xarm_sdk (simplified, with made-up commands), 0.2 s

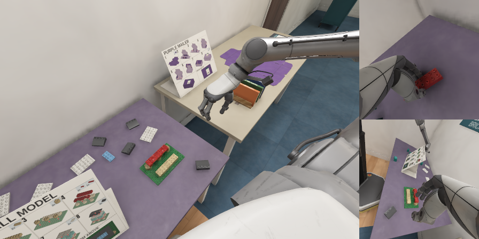R 408 -380 327, -2 0 -100, 24 97 -1, 42, tips 14 21 134, 26 80 136, 7 80 136, -11 43 71. L 496 630 20, 5 -16 -99, 28 -95 16, 26, tips 15 -30 134, 25 -73 136, 6 -73 135, -11 -44 65. Base. Camera 120 -42 778, 55 -36 -75, -54 -84 0
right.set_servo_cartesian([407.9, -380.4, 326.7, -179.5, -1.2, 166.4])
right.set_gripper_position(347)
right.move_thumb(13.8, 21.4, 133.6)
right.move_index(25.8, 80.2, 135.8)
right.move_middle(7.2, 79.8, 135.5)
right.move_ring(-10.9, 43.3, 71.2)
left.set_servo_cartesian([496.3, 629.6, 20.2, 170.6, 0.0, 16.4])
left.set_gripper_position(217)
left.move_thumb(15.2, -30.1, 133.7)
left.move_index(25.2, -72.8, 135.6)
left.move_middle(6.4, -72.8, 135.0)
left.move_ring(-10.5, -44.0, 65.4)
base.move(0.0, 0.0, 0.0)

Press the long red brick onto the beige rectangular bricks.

right.set_servo_cartesian([407.6, -380.6, 326.7, -179.6, -1.2, 166.4])
right.move_thumb(13.5, 21.5, 133.5)
right.move_index(25.8, 80.8, 136.0)
right.move_middle(7.2, 79.9, 135.6)
right.move_ring(-10.8, 43.3, 71.3)
left.set_servo_cartesian([496.4, 630.4, 33.1, 170.6, 0.0, 16.5])
left.set_gripper_position(98)
left.move_thumb(17.2, -54.0, 125.7)
left.move_index(23.6, -59.7, 132.2)
left.move_middle(6.6, -61.6, 130.2)
left.move_ring(-10.5, -45.0, 62.4)
